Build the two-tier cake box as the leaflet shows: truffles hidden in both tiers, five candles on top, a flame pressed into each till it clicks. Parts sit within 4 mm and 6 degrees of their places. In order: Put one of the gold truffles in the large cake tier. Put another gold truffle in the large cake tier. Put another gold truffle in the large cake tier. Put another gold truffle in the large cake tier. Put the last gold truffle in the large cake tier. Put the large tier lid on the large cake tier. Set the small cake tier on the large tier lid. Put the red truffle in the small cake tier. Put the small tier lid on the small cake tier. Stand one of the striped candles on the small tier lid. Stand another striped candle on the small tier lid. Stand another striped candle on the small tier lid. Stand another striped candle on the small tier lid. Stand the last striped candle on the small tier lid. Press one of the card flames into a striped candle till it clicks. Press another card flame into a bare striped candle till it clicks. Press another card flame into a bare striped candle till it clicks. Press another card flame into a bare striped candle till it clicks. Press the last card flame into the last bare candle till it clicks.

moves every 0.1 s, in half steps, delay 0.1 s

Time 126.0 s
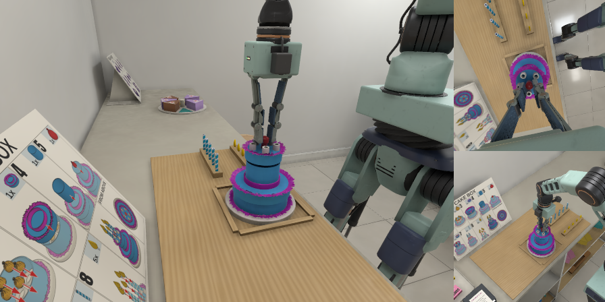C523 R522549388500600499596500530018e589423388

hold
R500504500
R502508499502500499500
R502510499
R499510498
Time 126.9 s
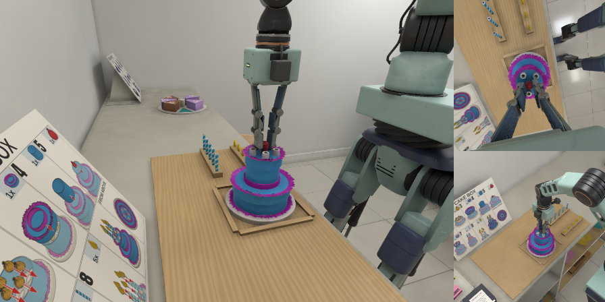C523 R523553388501600500595499530018e588424386

R500510500
R500510500
R500510500
R500510500
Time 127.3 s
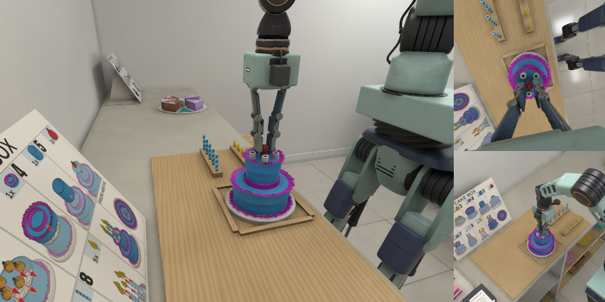C523 R522555388500600500596499530018e587425386

hold
hold
hold
R500500500500500500510
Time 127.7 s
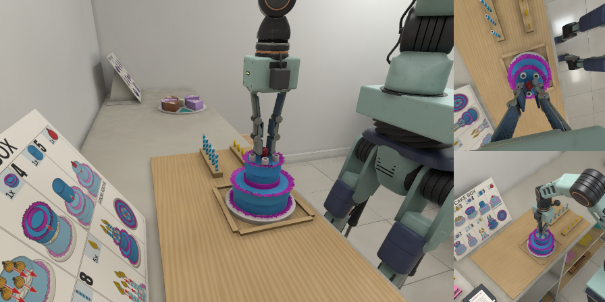C523 R523556388500600500596499530018e586426385

R500500500500500500508
hold
hold
R500484500
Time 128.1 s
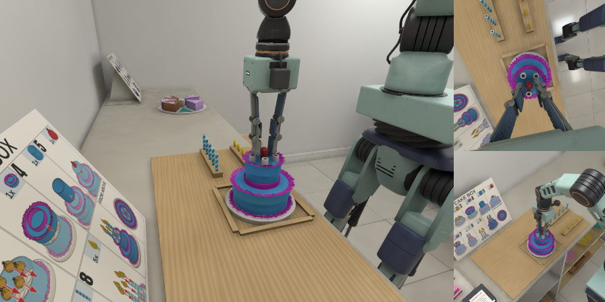C523 R523556388501600500596499530026e586426385

R498454501
R484448517
R461474546
R443508567
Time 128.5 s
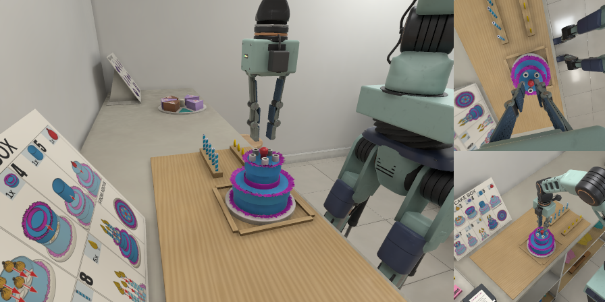C523 R520548390500600500595500530026e589423388

R434530576
R435540578
R435544578
R436546575499498503500e427546521
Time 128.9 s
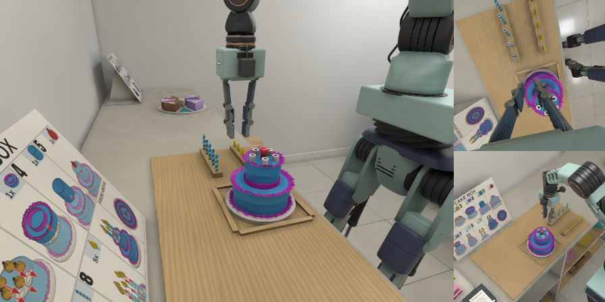C523 R507554407501600500595499530026e575429391

R437552573
R452562555
R473576530
R491572509
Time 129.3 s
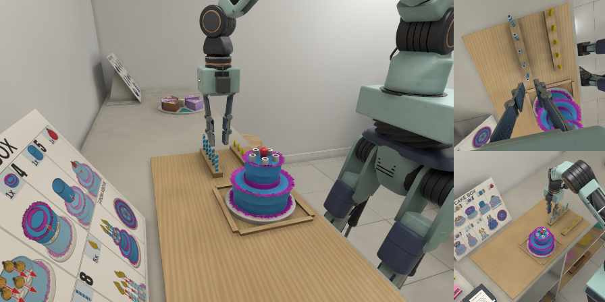C523 R495567420501600500595499530026e559439397

R498556501
R500534500
hold
hold
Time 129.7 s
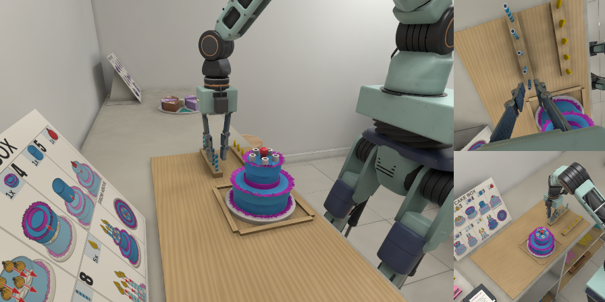C523 R495578421500600500595500530026e553446397

hold
hold
R500500500500500500481
hold
hold
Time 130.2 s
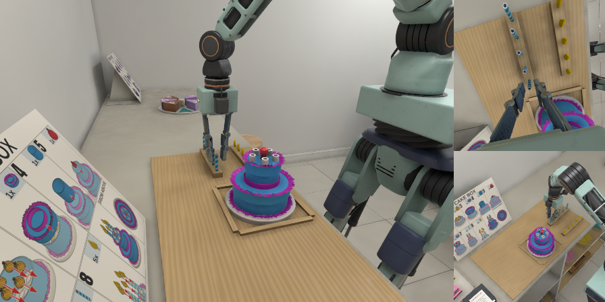C523 R495577421500600500595500530024e553446397

hold
hold
hold
R500496500500500500497
R502468499
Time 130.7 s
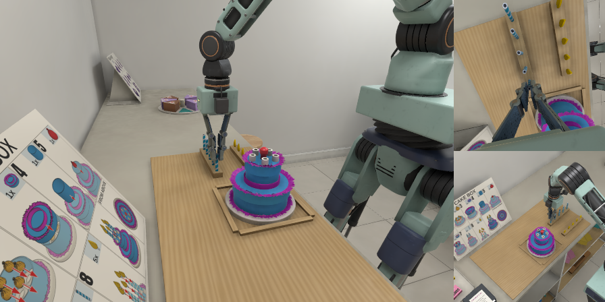C523 R495577421500600500595500530008e553446397

R504436495
R513414482
R525410466
R539418445
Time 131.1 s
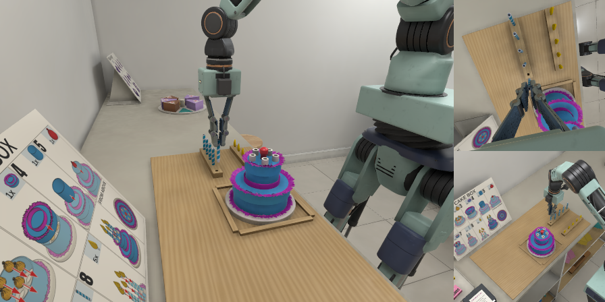C523 R496563418499600500595501530007e560439397

R549432431
R554442423
R557446420
R558446421e572468482
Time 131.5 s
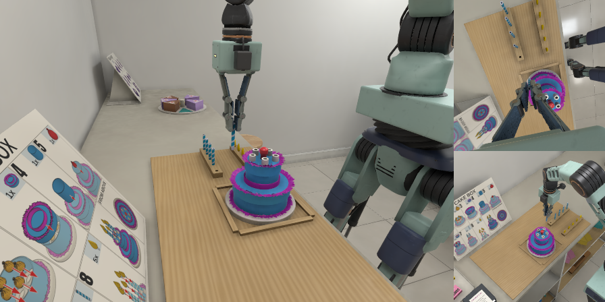C523 R507548403499600500595501530007e576428392

R556448422
R555462420
R551482427
R532510453
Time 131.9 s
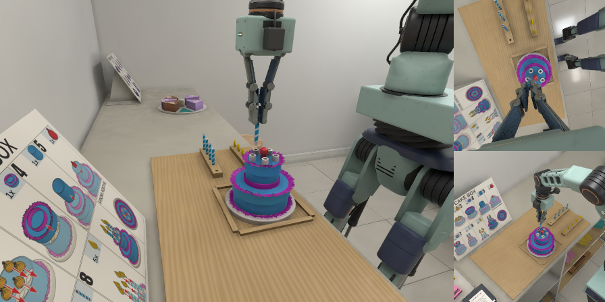C523 R519539386499600500595501530007e591421390

R515530478
R504526495
R500510500
hold
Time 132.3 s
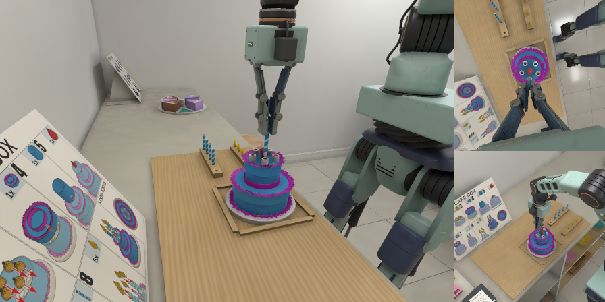C523 R522543381500600500595500530007e593421387

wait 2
R500502500
R502506499498500501500
R502510499
R500512500
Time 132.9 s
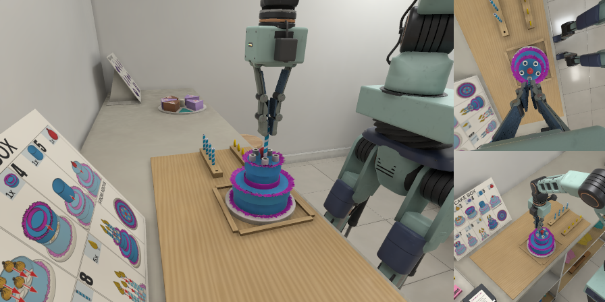C523 R523544381500600499595501530007e593421387

R500512500
R500512500
R500512500
R500510500
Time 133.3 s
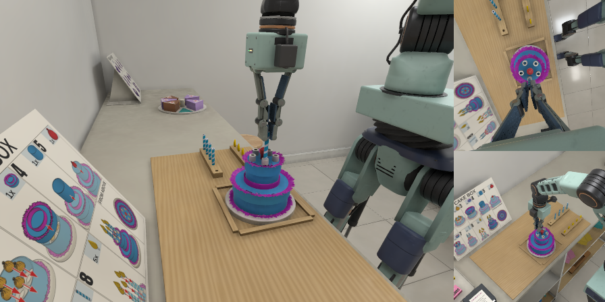C523 R523546381500600499595501530007e592422387

R500506500
hold
hold
R500500500500500500507
